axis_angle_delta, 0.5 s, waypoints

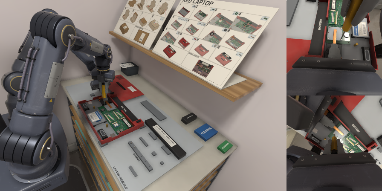R 426 73 138, 0 0 -100, 73 -68 0, 16. L 449 113 49, 0 -71 -70, -100 -1 0, 0. Base. Camera 134 -632 620, 53 64 -55, 81 -58 10

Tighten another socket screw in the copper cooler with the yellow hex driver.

right position: 0.0 -0.2 -0.2; rotation: 0.00 0.00 -1.00 67.8; gripper: 0.0
left position: 0.0 0.0 -0.3; rotation: 0.95 0.28 0.10 0.3
base: 0.0 0.0 0.0
